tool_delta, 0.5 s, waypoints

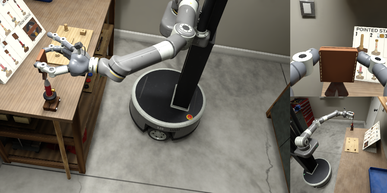R -289 761 771, -99 1 11, 11 1 99, 59, tips 0 -43 176, 30 98 175, 0 40 178, -30 95 176. Base. Camera 1914, 9 77 63, 99 -12 0

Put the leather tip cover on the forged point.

R443500501500500500485t500507499i500500500m500491499r500500500 B500500500
